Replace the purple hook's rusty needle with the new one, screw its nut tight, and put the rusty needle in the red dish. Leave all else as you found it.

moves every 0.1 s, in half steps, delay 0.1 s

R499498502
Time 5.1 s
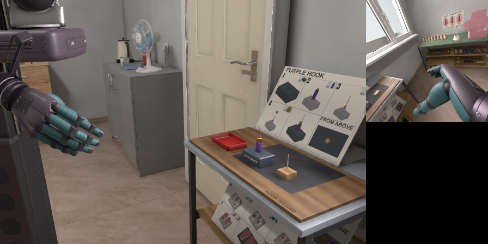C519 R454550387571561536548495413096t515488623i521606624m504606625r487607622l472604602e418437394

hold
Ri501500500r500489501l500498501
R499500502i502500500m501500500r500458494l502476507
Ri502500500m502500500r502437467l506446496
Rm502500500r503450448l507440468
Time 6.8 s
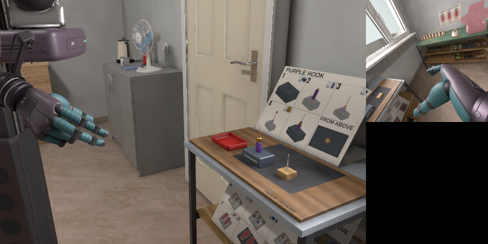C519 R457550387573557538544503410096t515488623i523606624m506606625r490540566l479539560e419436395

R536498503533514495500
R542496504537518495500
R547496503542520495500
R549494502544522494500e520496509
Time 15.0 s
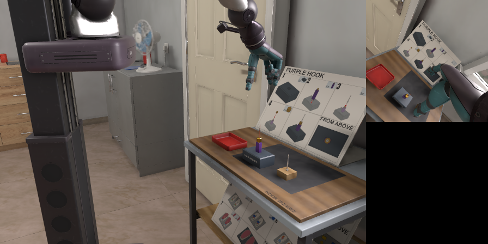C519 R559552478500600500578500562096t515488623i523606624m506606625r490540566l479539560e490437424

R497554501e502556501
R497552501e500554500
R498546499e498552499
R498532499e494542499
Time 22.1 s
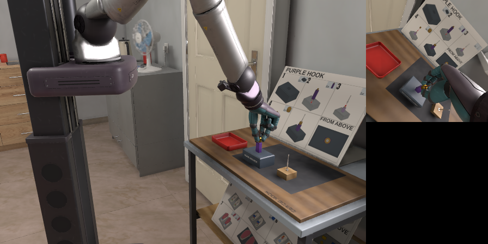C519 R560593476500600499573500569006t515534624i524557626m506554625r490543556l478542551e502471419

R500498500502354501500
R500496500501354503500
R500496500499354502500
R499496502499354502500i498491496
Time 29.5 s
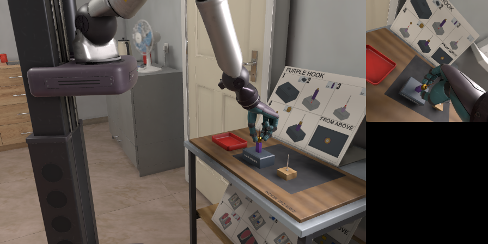C519 R560592475500600500589500546016t515531624i524562626m506562625r490540566l479539560e507462434

R496498500500496500500t500504500i500494500m500495500
R498500499t500504500i500499500m500495500
R498500499500496500500t500499500m500498500
R498500499500488500500t501505498i499495498m500498499l500500499
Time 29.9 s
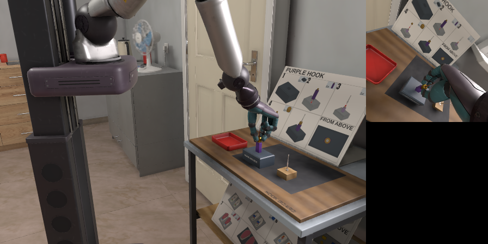C519 R559592476500600500588500548010t515534625i524560626m506558626r490540566l479539560e506462433

R497500501500474500500t501509497i498492498m500497498r500500497l500500497
R497500501500448500500t501510497l501500497
R497500501500422500500m500497498r500500497e438626349
R501498498500398500500t501510497i499494498m500496498r500500497l501501497
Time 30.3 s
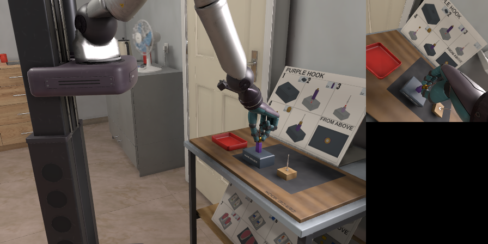C519 R559593476499600500577501564008t514535624i523558626m506557625r490540563l479539557e504466425

R502496495501382498500t502512496m500495498
R502496495501370498500t503514496i499494498r500500497l500500498
R502498496503360499500i499493497r500500497l500500498
R503498499502354501500t501513496l500500498
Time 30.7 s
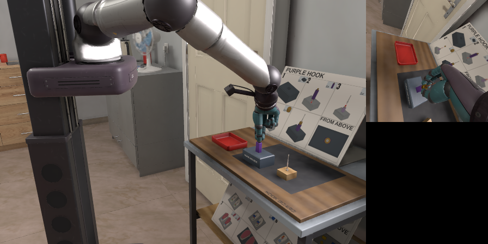C519 R560592476500600498520501598007t516536624i524559626m506557625r490540560l479539554e495494404

R501498503502350501500t500512496i498490497r500501498l500501498
R498498504501348503500i498490497
R498498504501348503500
R498498504499348502500t500511496m499494497r499501499l500501499
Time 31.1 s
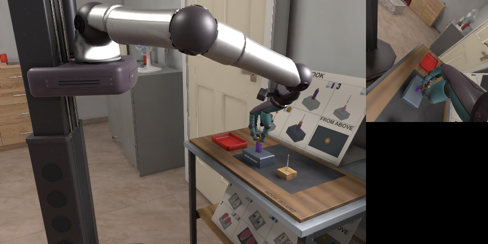C519 R560592476501600500439501579007t516537624i524559626m506558625r491541558l479540552e506507415

R498498504499348502500
R498498504497348501500
R497498503497348501500i498492497r500501499
R497496503497348501500
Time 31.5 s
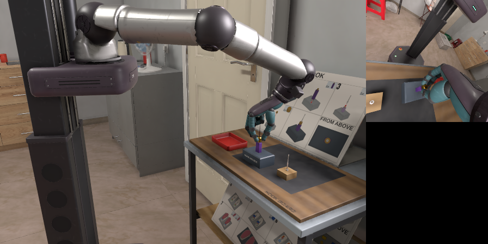C519 R560592476501600501400501504007t515536624i524558626m505557624r490542557l478541551e518507434

R497496503497348501500
R497496503497348501500
R496498500497348501500
R496498500499350502500
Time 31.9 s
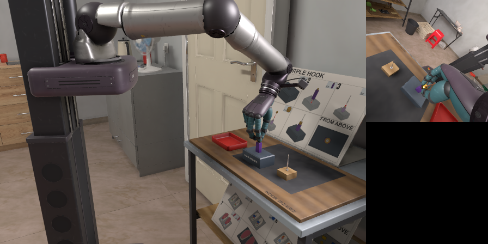C519 R560592476501600500433501426007t515536624i524558626m505557624r490542556l478541551e522500444

R494498499500350500500
R495498498500350500500e480434471
R495496498500350500500
R496496498498350499500t501513496m500496499r500501499
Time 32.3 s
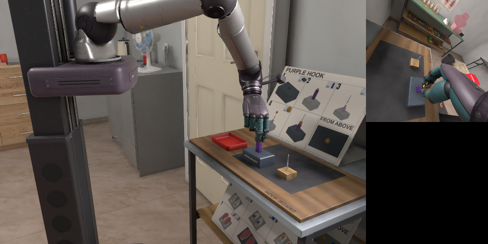C519 R559592476500600501513501401007t515535624i524558626m505557624r490542556l478541551e520488442

R497498497498350499500e455434438
R497498497498350499500
R497498497500350500500e440448423
R497498497500348500500
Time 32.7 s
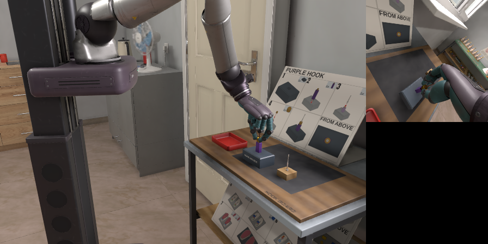C519 R559592476500600500584500446007t514535624i524557625m505556625r490543556l478541551e514478434

R498498495500348500500e437464426
R500498496501348498500
R500498496503350499500
R500498496503350499500
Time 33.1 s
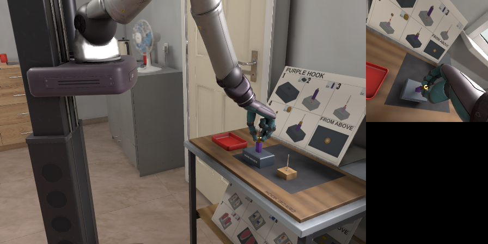C519 R560592476500600499591500540007t514535624i524557625m505556625r490543556l478541551e503470421

R502498496502350501500
R502498496500350500500e519538502
R502498496500350500500
R503498497502350501500
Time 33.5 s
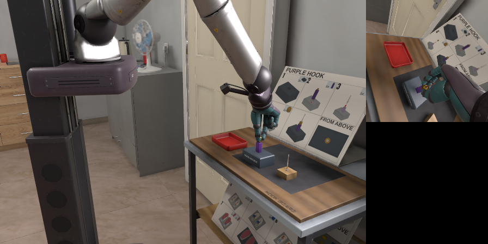C519 R560592476501600499528501596007t514535624i524557625m505556625r490543556l478541551e504474420

R503498499501350503500
R502498501499350502500
R502498501499350502500
R501498503499350502500
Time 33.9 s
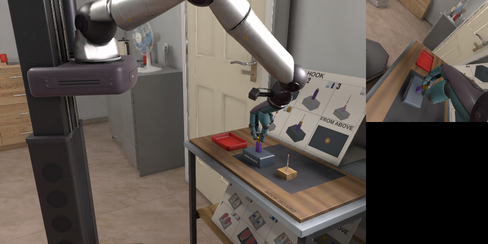C519 R560592476501600500444501583007t514535624i524557625m505557625r490543556l478541551e514485430

R501498503499350502500
R500498504499350502500
R500498504499352502500
R500498504497370501500
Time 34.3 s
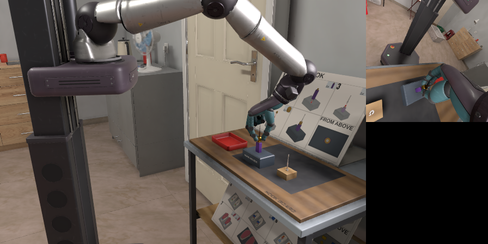C519 R560592476501600501402501521007t514535624i524557625m505557625r490543556l478541551e521489443

R498498504497396501500e515500555
R498498504497432501500e505506522
R499498502500464500500
hold
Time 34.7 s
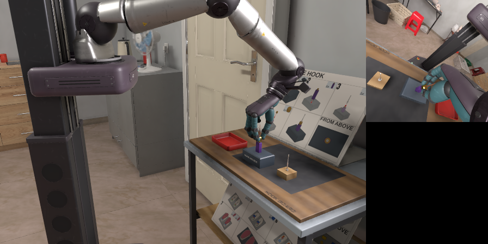C519 R560592476500600500406500465007t514535624i524557625m505557625r490543556l478541551e523488453

R499498502500496500500i498493498
Rt501509497i499495498m501498499
hold
Rt500506498i499496499m500498499
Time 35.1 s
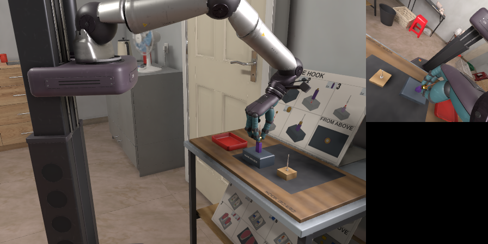C519 R560592476500600500408500462007t515535624i524558626m506558625r490543556l478541551e523489453

Rt500501500i499499500m499499500
R497498501500506500500t500498500i500501500m499501500
R497498501500516500500t500496500i500503500m500503500
R498500499500534500500t500495500i500506500m500506500r500499501l500500501
R499500497501560498500i499506499r500498504l500500503
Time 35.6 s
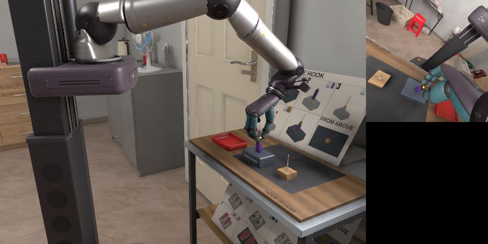C519 R560592477500600500405500470015t515532624i524562626m506561625r490543556l478541551e523490453

R500500496501586498500i500503499m500503500l500499503e490520449
R500498496501614498500m501501500r500499506l501498505
R500498496502634501500i500499500r500499505l500499503
R500496496502646501500r500500504l500500503
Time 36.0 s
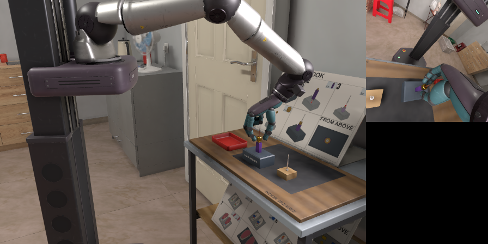C519 R560592476501600500404501527020t515529624i524565625m506564625r490541562l478540556e521492443

R500498496502650501500r500500502l500500502
R500496496503652499500r500500502
R497496497503652499500
R497496497503652499500l501500501
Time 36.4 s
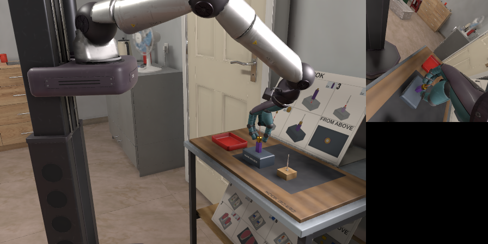C519 R560592476500600499458501591020t515529624i524564625m506564625r490540565l478540558e511486425

R495496496503652499500r500500501
R495498496503652499500
R495498498501652498500
R493498497500652500500
